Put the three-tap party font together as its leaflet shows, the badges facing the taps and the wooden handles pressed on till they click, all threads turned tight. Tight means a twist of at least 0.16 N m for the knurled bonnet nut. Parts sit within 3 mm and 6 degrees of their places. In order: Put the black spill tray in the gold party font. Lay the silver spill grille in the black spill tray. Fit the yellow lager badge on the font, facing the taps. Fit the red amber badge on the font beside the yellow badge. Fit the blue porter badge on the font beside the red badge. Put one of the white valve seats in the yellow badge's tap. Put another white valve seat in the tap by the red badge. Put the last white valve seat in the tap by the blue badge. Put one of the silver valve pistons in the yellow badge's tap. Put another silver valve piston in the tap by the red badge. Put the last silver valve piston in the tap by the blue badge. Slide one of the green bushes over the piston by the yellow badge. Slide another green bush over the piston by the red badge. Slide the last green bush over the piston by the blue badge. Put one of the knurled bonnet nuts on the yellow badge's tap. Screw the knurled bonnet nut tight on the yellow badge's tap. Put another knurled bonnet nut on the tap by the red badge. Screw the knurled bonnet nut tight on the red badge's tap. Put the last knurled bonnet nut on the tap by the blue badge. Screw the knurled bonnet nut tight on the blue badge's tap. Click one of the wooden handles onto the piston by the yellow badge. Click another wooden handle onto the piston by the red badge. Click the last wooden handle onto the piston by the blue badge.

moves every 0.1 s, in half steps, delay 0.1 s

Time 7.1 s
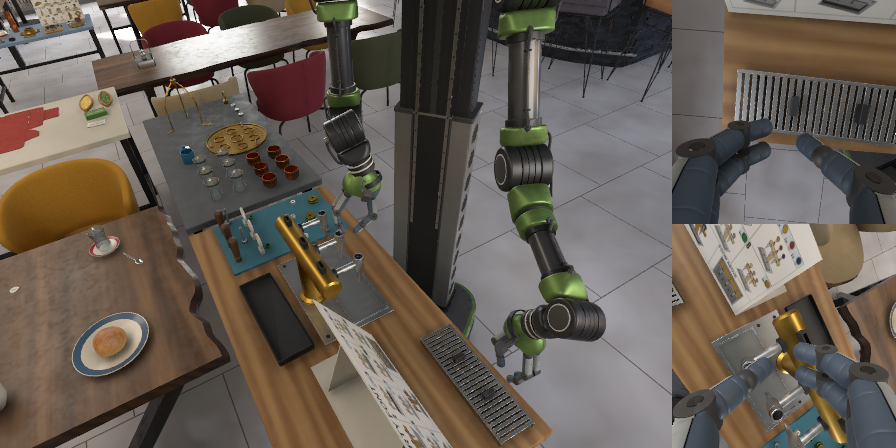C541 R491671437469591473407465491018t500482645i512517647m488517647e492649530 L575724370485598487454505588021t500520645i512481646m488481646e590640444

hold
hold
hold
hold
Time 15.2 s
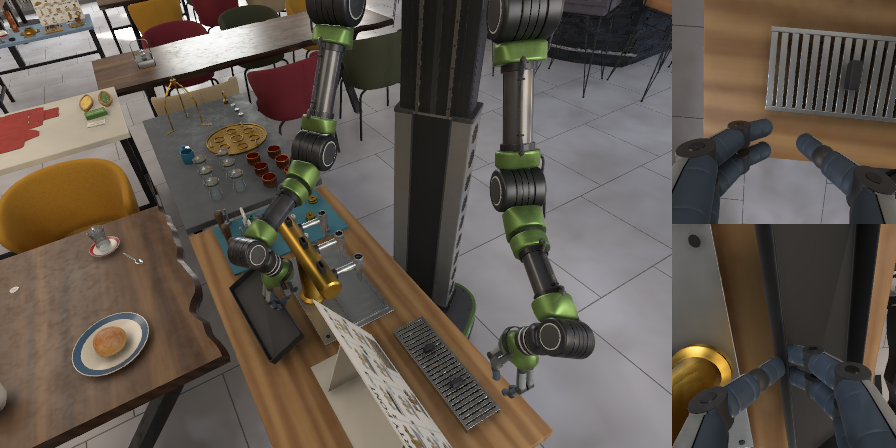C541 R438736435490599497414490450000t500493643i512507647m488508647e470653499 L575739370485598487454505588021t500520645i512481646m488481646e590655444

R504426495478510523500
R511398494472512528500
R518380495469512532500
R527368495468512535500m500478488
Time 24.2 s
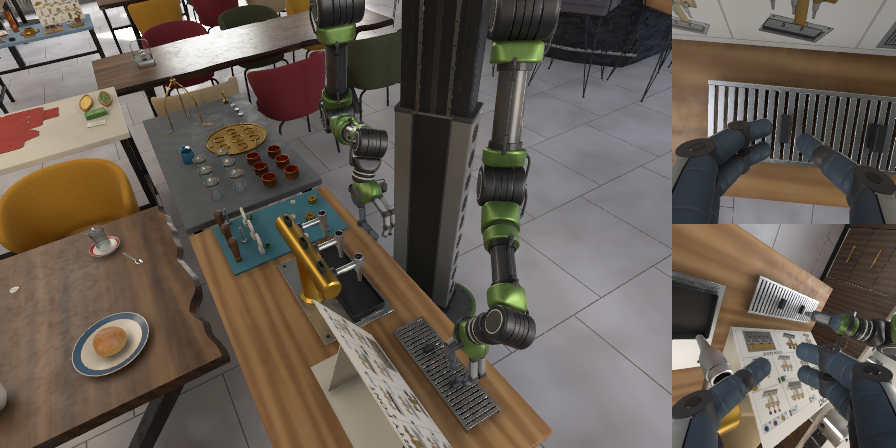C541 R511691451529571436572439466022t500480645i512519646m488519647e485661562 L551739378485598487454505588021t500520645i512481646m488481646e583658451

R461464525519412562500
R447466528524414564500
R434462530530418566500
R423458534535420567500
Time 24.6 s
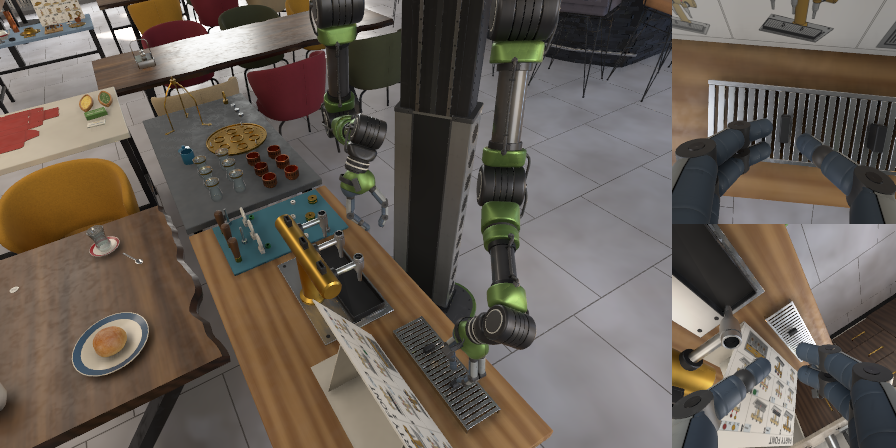C541 R507685455531586460595470508022t500480645i512519646m488519647e487662556 L551739378485598487454505588021t500520645i512481646m488481646e583658451

R412450535539424570500
R401442536544428572500
R399436535547434568500
R404434532547444564500
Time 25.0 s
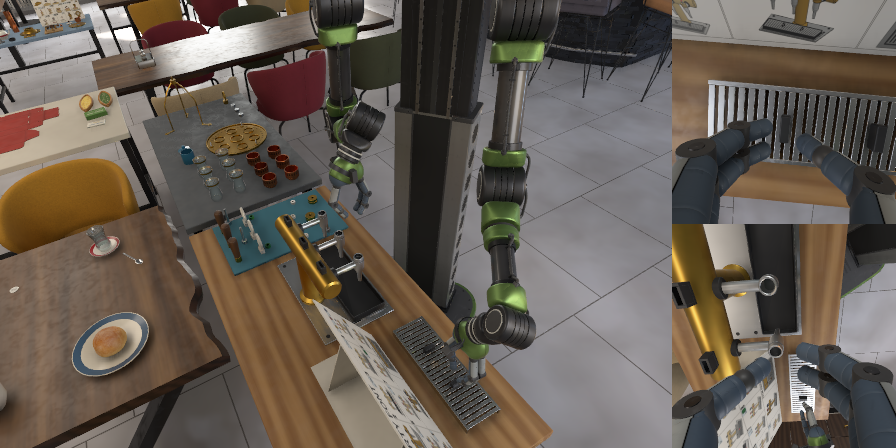C541 R491676461501600491585504553022t500480645i512519646m488519647e489663549 L551739378485598487454505588021t500520645i512481646m488481646e583658451

R417438527542454555500
R437448522534466543500
R456462516524478528500
R478478509513488516500
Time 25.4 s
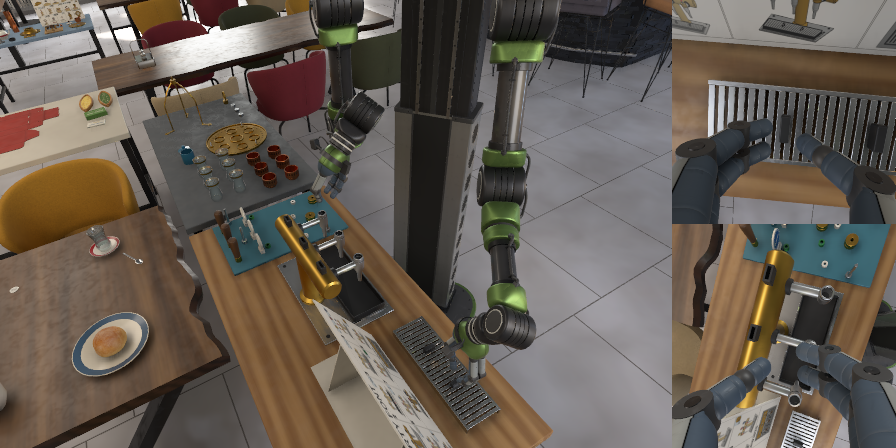C541 R475666466469594511563512577022t500480645i512519646m488519647e491664544 L551739378485598487454505588021t500520645i512481646m488481646e583658451

hold
R497498504
hold
hold
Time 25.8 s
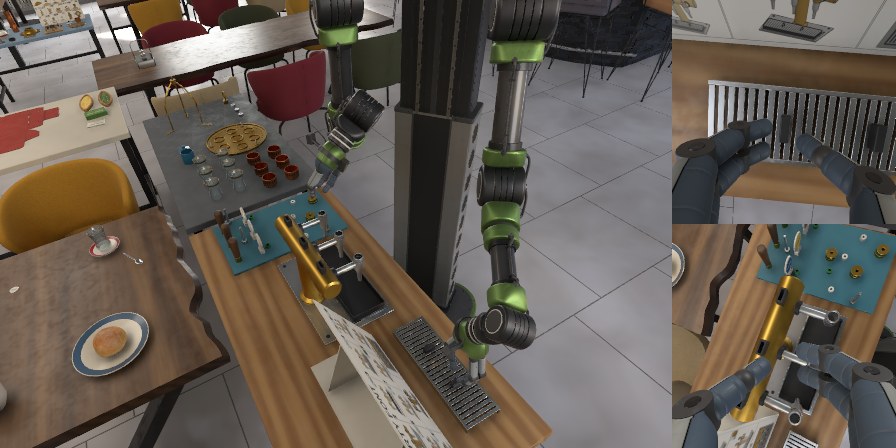C541 R472663467461591515558511581022t500480645i512519646m488519647e491664543 L552739378485598487454505588021t500520645i512481646m488481646e583658451

hold
hold
R501500502
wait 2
R502500504 L500514504498498501500
L500530504
L500544504
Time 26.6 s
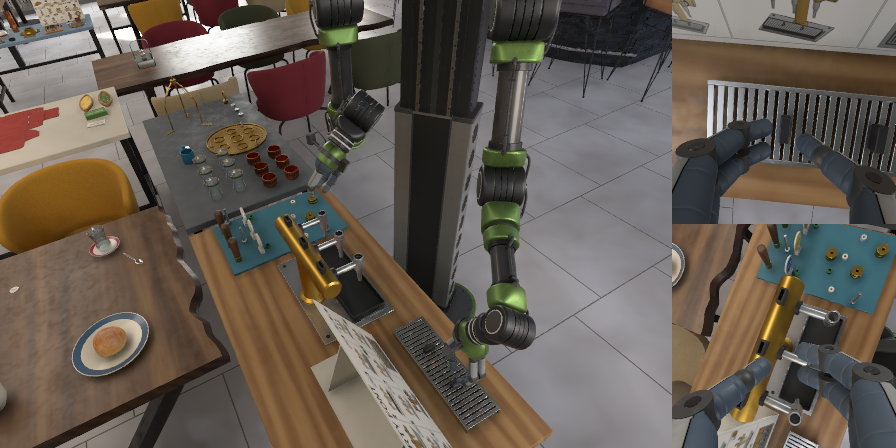C541 R472664467461591515558511581022t500480645i512519646m488519647e491664543 L551740378485598487453505588021t500520645i512481646m488481646e583658451

L501548502
L501542502
L501530502
L501516502
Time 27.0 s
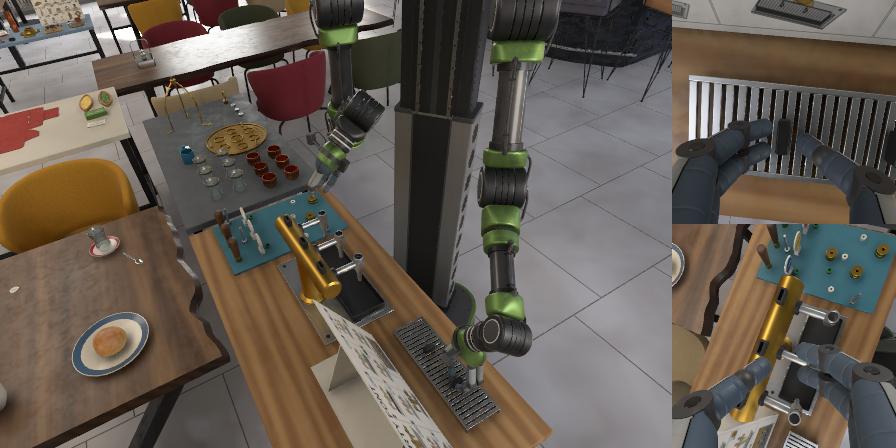C541 R472664467461591515558511581022t500480645i512519646m488519647e491664543 L552749378485598486453505588021t500520645i512481646m488481646e582657448

hold
hold
hold
hold
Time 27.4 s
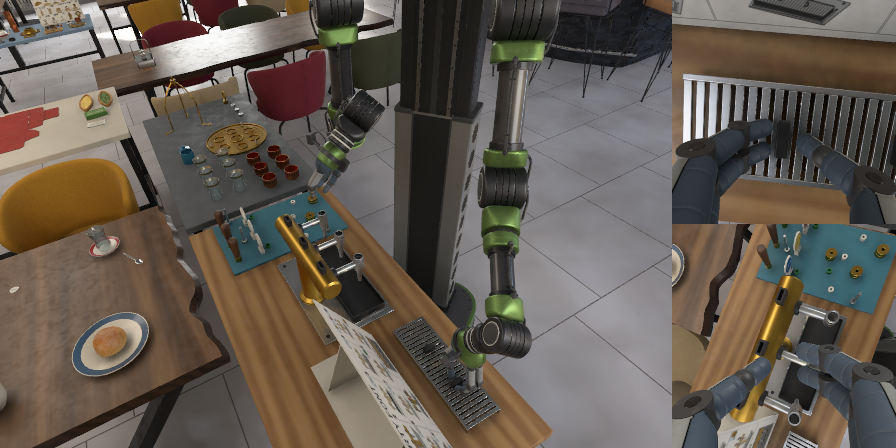C541 R472664467461591515558511581022t500480645i512519646m488519647e491664543 L552750378485598486453505588021t500520645i512481646m488481646e582656447

Lt500496500i500504500m500503500
Lm500504500
Lt500495500i500504500m500504500
Lt500496500i500504500m500504500
Lt500496500i500504500m500504500
Lt500495500i500504500m500504500
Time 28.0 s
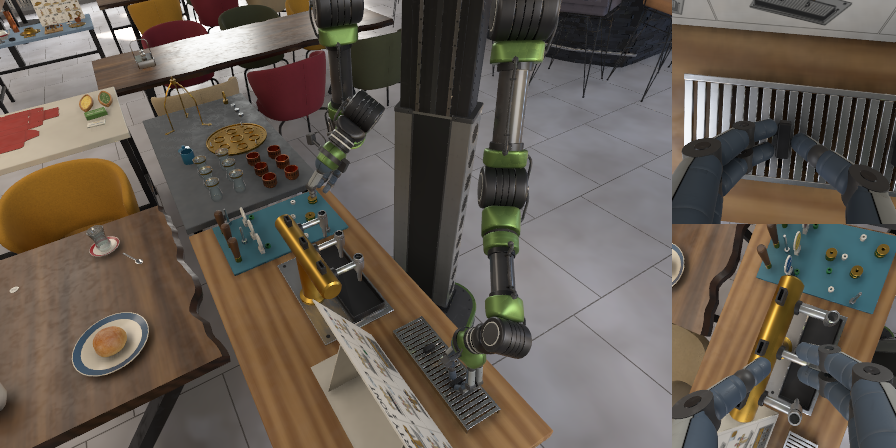C541 R472664467461591515558511581022t500480645i512519646m488519647e491664543 L552750378485598486453505588012t500515645i512486646m488485646e582656447

Lt500501500i500500501m500504500
Lt500501500i500499500m500501500
Lt500491496i500508497m500506498
Lt500481492i500515494m500512495
Lt500476487i500519491m500518492
L499492503505500502500
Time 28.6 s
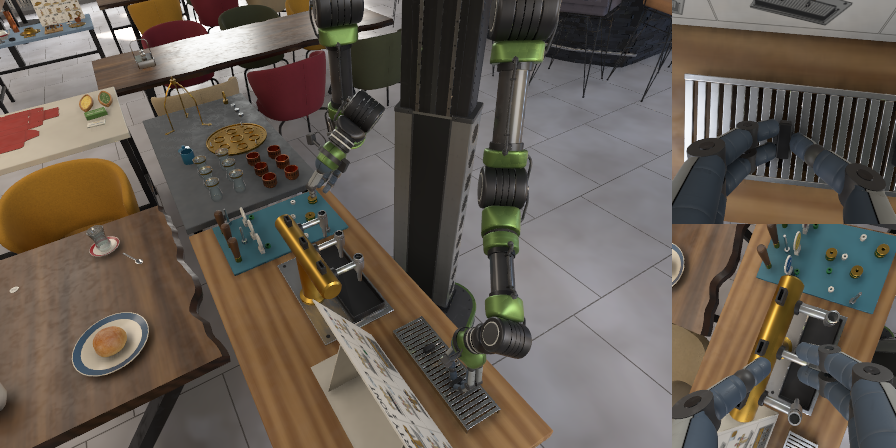C541 R472664467461591515558511581022t500480645i512519646m488519647e491664543 L552750378485598486453505588008t500513645i512488647m488487646e582656447

L501482502509500504500t500478488
L500464500513500507500
L501454502513500507500
L501462502
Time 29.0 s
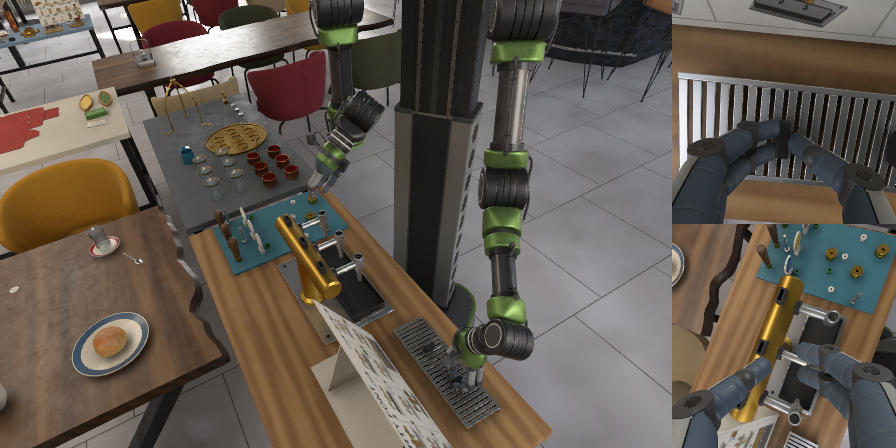C541 R472664467461591515558511581022t500480645i512519646m488519647e491664543 L552748378484598490453501588006t500511645i512488646m488488646e582656446

L501476502
hold
hold
hold
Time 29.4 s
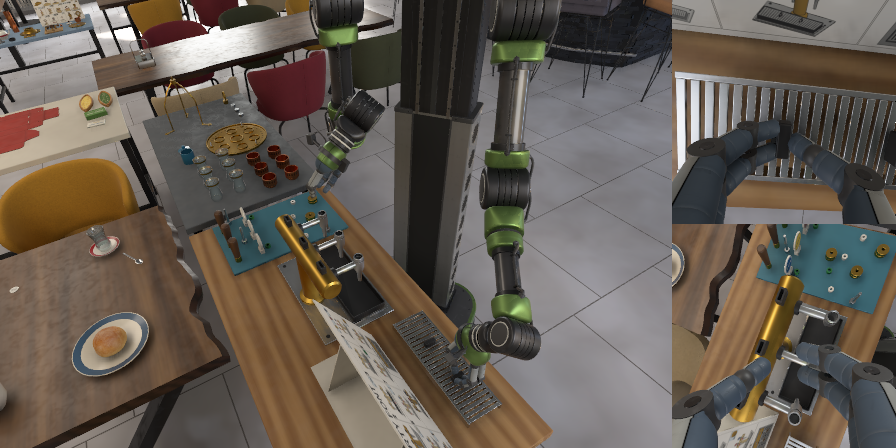C541 R472664467461591515558511581022t500480645i512519646m488519647e491664543 L552743378482598493453497588006t500511645i512489646m488488646e583656445

L499496503
hold
hold
L490472523501500497500
L479450550502500495500
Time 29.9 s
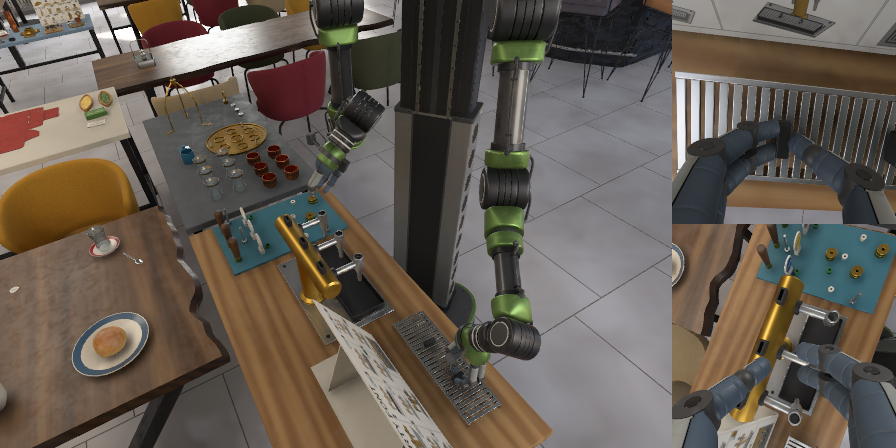C541 R472664467461591515558511581022t500480645i512519646m488519647e491664543 L552743378482598493453497588006t500511645i512489646m488488646e583656446

L462444583503500494500
L452452606502498495500
L444466622
L443478629498498501500
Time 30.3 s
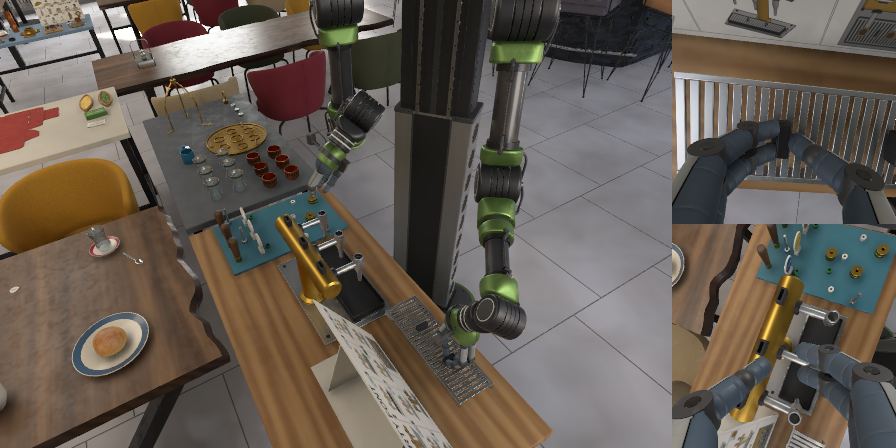C541 R472664467461591515558511581022t500480645i512519646m488519647e491664543 L546736389485599494452498588006t500511645i512489646m488488646e583661459

L442486630498498505500
L442492630497498508500
L439496629497498511500
L439500629496498513500
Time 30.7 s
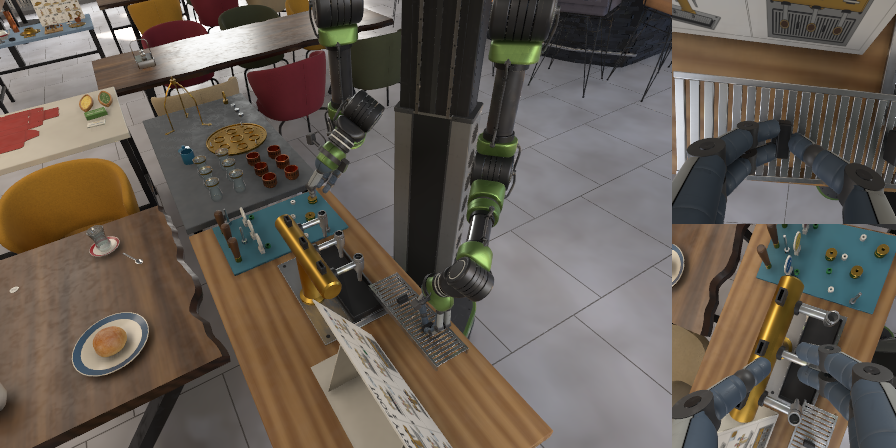C541 R472664467461591515558511581022t500480645i512519646m488519647e491664543 L536733411485599492451500587006t500511645i512489646m488488646e586664478

L439502629494500514500
L436502628491500518500
L433504626491500521500
L428504621490498523500
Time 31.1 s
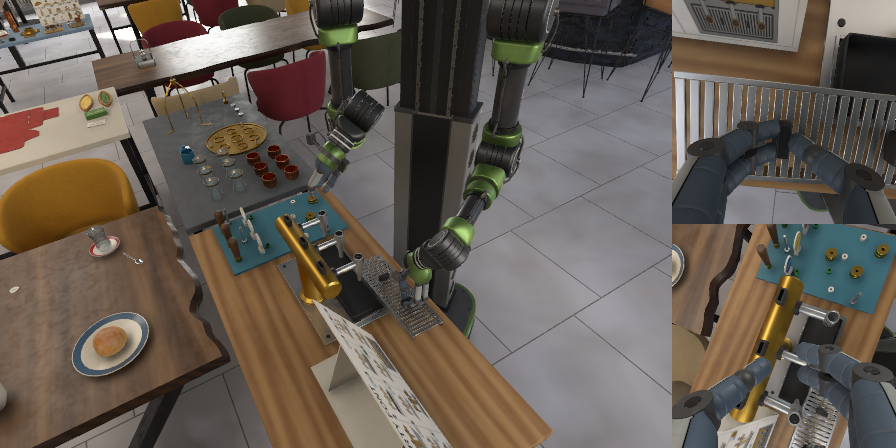C541 R472664467461591515558511581022t500480645i512519646m488519647e491664543 L526733432478597488451500587006t500511645i512489646m488488646e595664493

L425504607490500523500
L424504592490500523500
L421504573491500523500
L418504559493500522500
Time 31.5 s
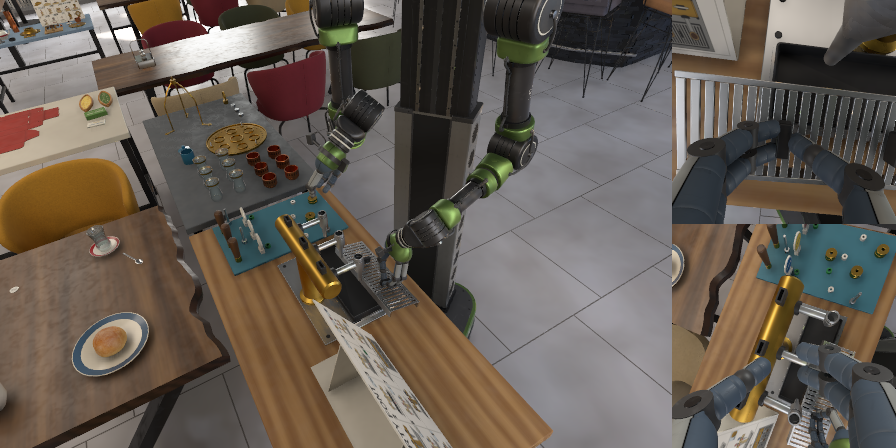C541 R472664467461591515558511581022t500480645i512519646m488519647e491664543 L513734450467593481450500587006t500511645i512489646m488488646e606662497

L419506544496502518500
L423506534496502513500
L432504522497502511500
L448504516
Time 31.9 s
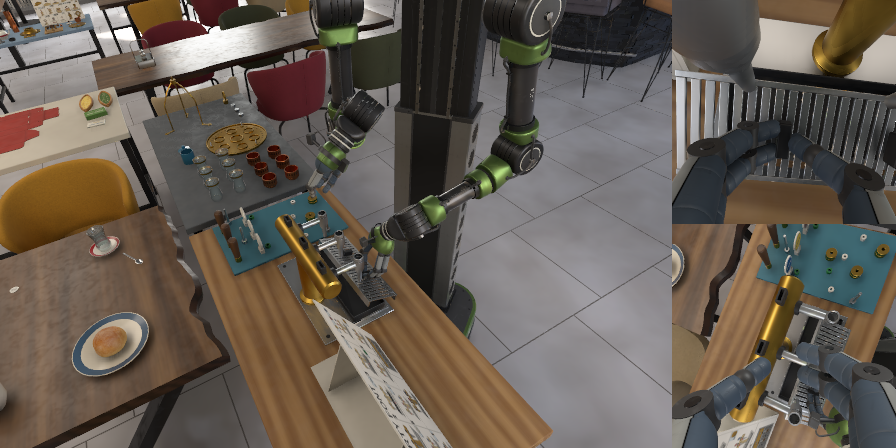C541 R472664467461591515558511581022t500480645i512519646m488519647e491664543 L499735459458588478451499587006t500511645i512489646m488488646e606662492

L468502508501500506500
hold
hold
hold
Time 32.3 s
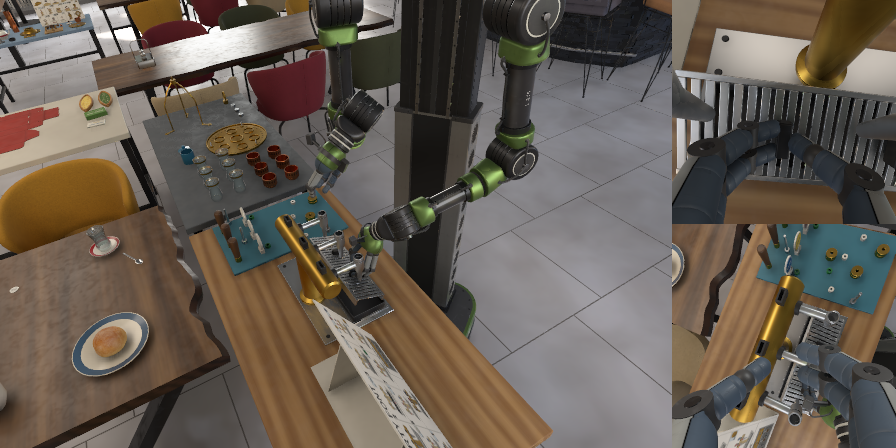C541 R472664467462591515558511581022t500480645i512519646m488519647e491664543 L492736460455587477451498587006t500511645i512489646m488488646e602663489

Li500517493m500518492
hold
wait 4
L501504502500502504500
L500510500
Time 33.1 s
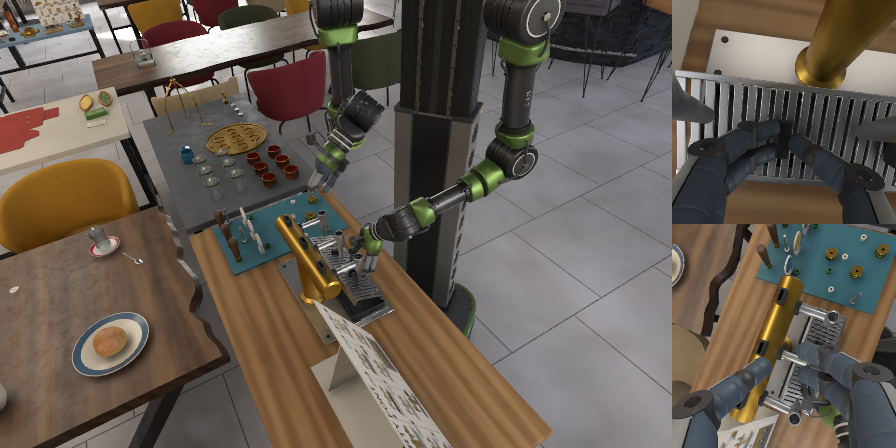C541 R472664467461591515558511581022t500480645i512519646m488519647e491664543 L492736460455586477451497587006t500511645i512489646m488488646e602663489

L499522498504500498500
L495530498508500489500
L491536496514500479500
L488536495516500471500
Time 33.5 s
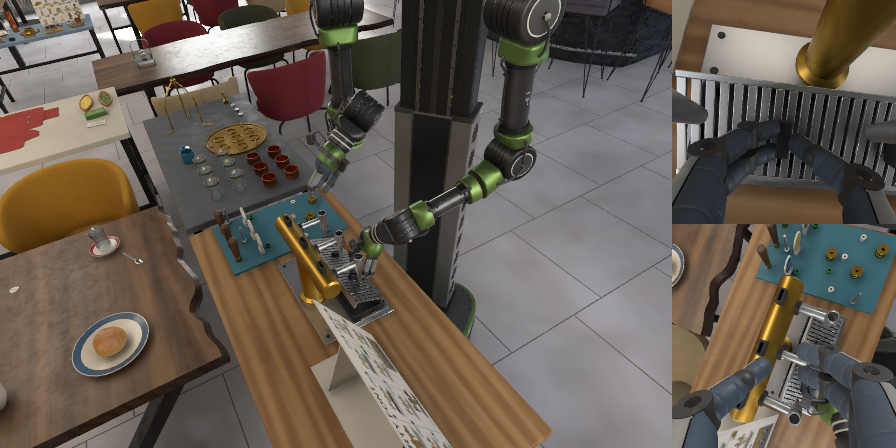C541 R472664467461591515558511581022t500480645i512519646m488519647e491664543 L492740460456587479451497587006t500511645i512489646m488488646e600663489

L488528495518500470500
L491522496516500474500
L494516497510500484500
L497512499
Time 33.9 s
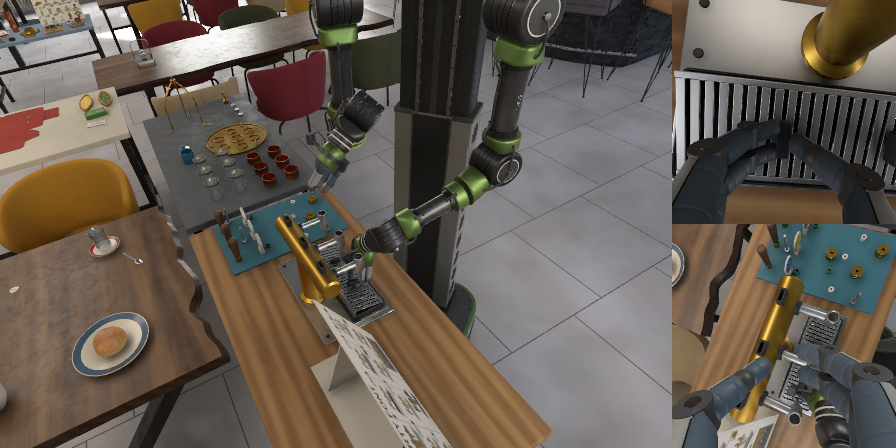C541 R472664467461591515558511581022t500480645i512519646m488519647e491664543 L490745459470595487451496587006t500511645i512489646m488488646e589664484

L500508500
L503504501502500499500
L503500501
L503498501
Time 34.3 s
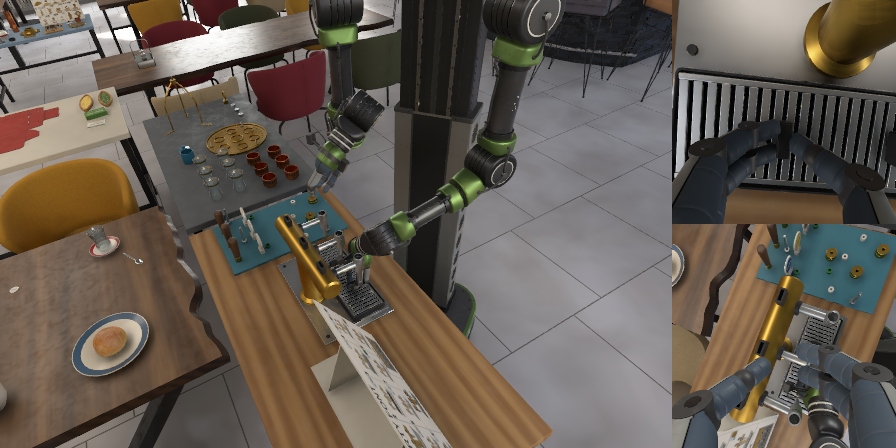C541 R472664467461591515558511581022t500480645i512519646m488519647e491664543 L489747459474596489451497587006t500512645i512489646m488489645e586664483

Li500516493m500516494
hold
hold
L501500502t500488495i500508497m500508497
Lt500501500i500501500m500501500
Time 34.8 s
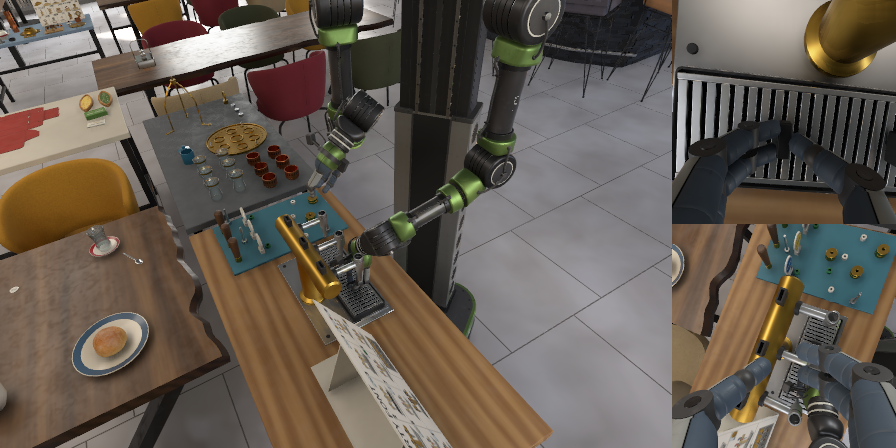C541 R472664467462591515558511581022t500480645i512519646m488519647e491664543 L489747459475596490451497587006t500512645i512489646m488489645e586664483

Lt500501500i500499500m500499500
Lt500502499i500497499m500497500
L501498502498500501500t500502499i500496499m500496500
Lt500508500i500491500m500491501
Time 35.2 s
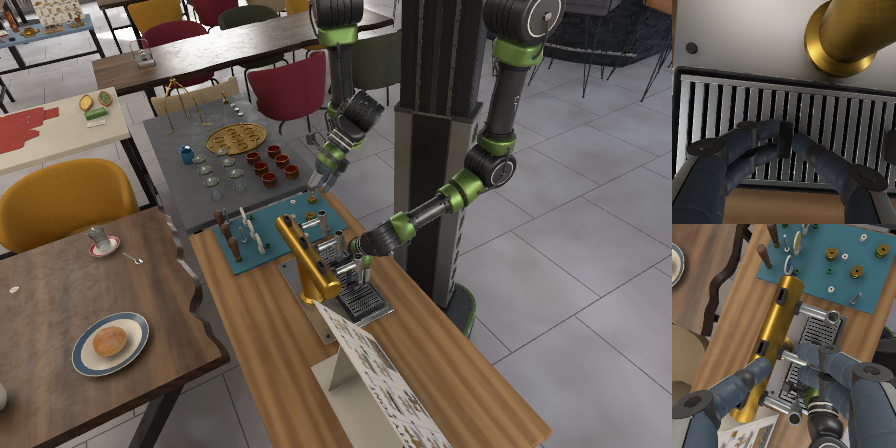C541 R472664467462591515558511581022t500480645i512519646m488519647e491664543 L489747459475596490451496587010t500515645i512487646m488487645e586664483

Lt500517500i500483500m500483501
Lt500523500i500477500m500476501
Lt500526500i500474500m500472501
Lt500527500i500472500m500463499
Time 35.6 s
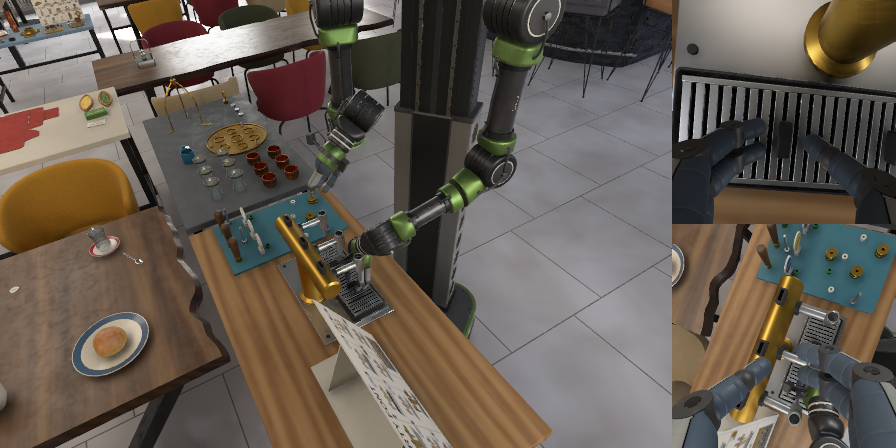C541 R472664467461591515558511581022t500480645i512519646m488519647e491664543 L489747459474596489451497587040t500530645i512472646m488474646e586664483

Lt500525500i500471499m500451494
Lt500527500i500460496m500448491
Lt500517501i500467495m500460489
Li500478494m500493500
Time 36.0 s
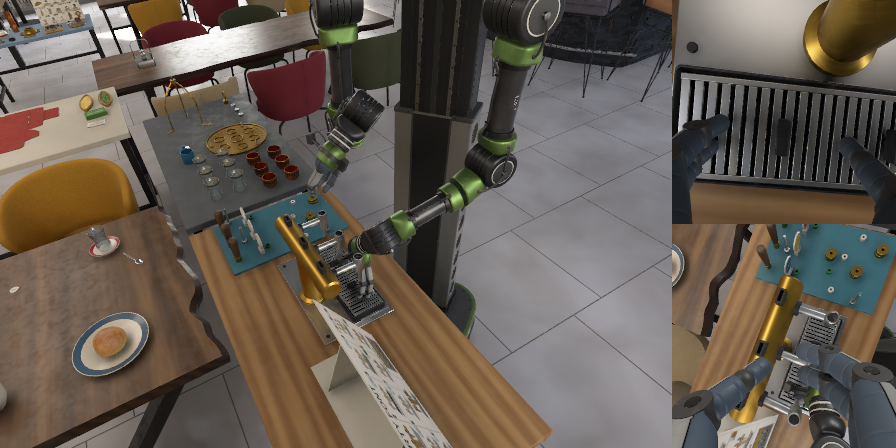C541 R472664468462591515558511581022t500480645i512519646m488519647e491664543 L490747459475596488451497587115t500563646i512437647m488425643e587664483

Lt500505499i500486494m500511507
Li500492496m500516509
L505494502i500497498
L515488508t500501500i500503502
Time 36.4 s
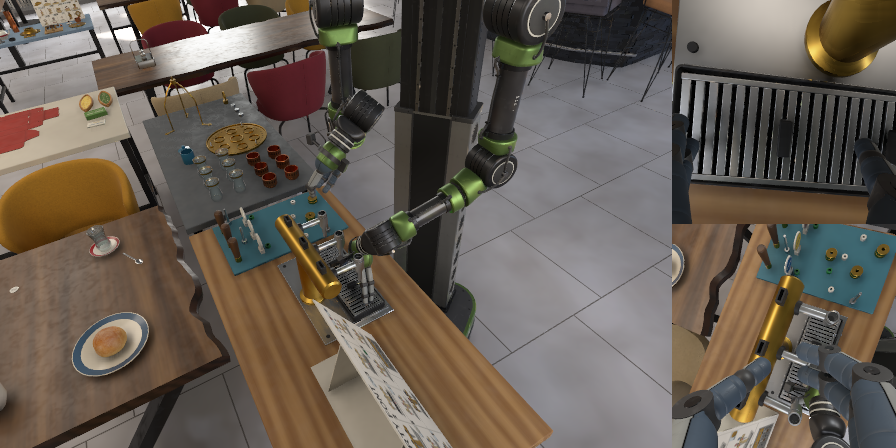C541 R472664467461591515558511581022t500480645i512519646m488519647e491664543 L490747459474596488450497587126t500574646i512412640m488420644e587664483

L534480518i500504502m500503501
L555472532i500508504
L566468535500506500500i500511505
L564468532503518501500
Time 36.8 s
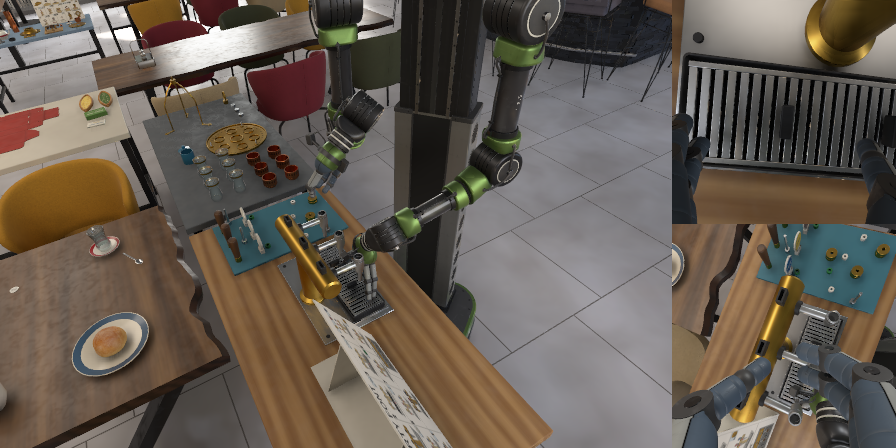C541 R472664467462591515558511581022t500480645i512519646m488519647e491664543 L494744461474596489451497587126t500575646i512417643m488426647e592664485

L556470520503530501500i500506502
L547472504505538502500
L552466484507538501500
L567454460512530501500
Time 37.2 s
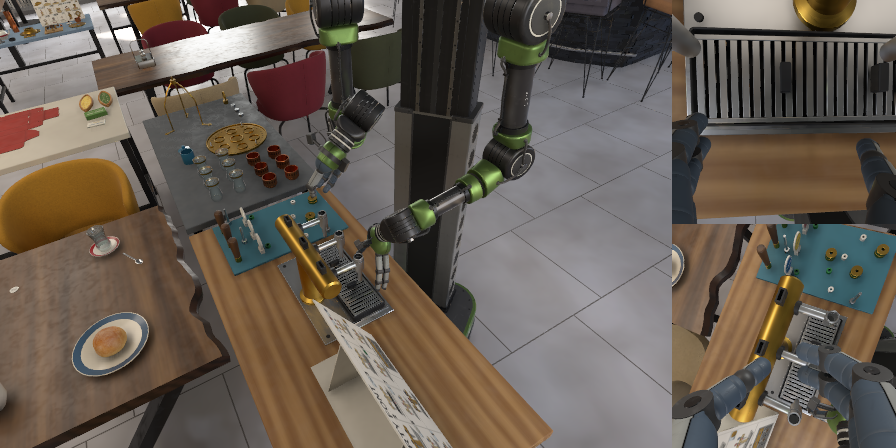C541 R472664467461591515558511581022t500480645i512519646m488519647e491664543 L504739465472596494463495593126t500575646i512426647m488426647e600663490

L582444441516514501500
L589436429518494500500
L588436422518476500500
L583440421517464498500
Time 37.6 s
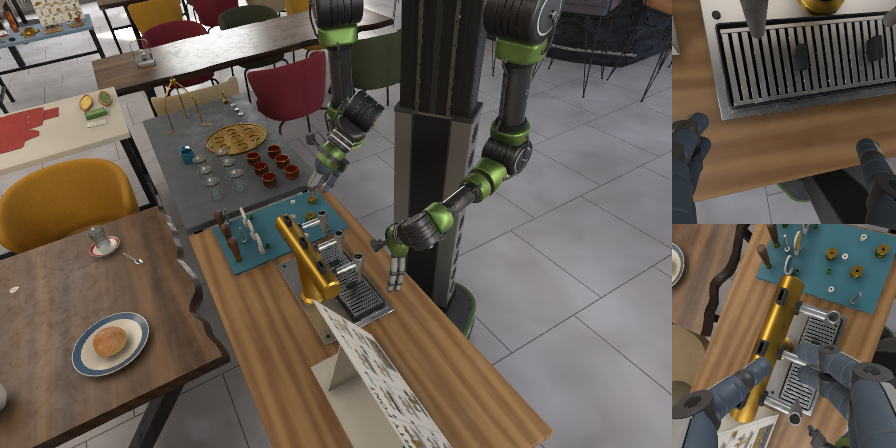C541 R472664467462591515558511581022t500480645i512519646m488519647e491664543 L516731457471596505474487596126t500575646i512426647m488426647e600663494

L575446423517458498500
L569450425514456497500
L565452425514454497500
L561452427512452498500
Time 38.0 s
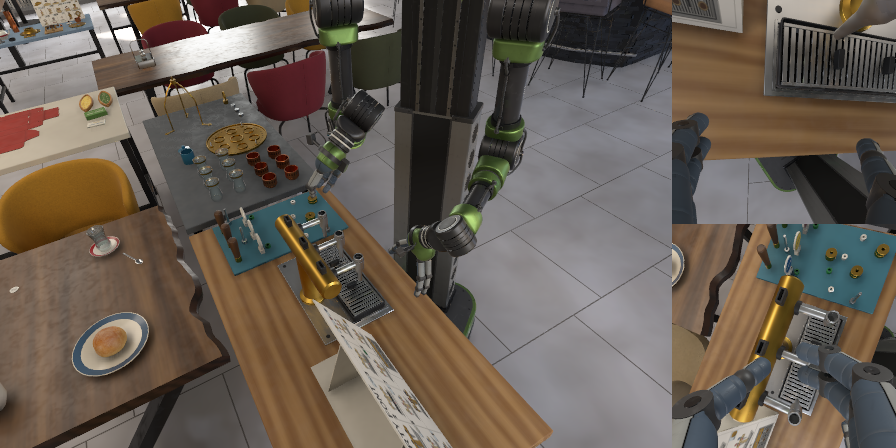C541 R472664467461591515558511581022t500480645i512519646m488519647e491664543 L529721444469595508454478586126t500575646i512426647m488426647e597663498

L559454428512452498500
L560456430513454500500
L559456431513454500500
L558456429513454500500
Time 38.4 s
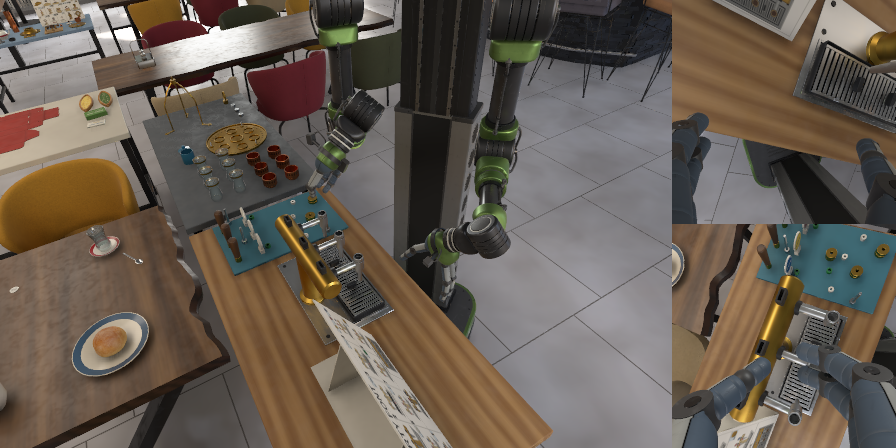C541 R472664467461591515558511581022t500480645i512519646m488519647e491664543 L539713431468594508433471569126t500575646i512426647m488426647e593663498

L556456430513454500500
L558454429512454501500
L558454429513454502500
L558454429513454502500
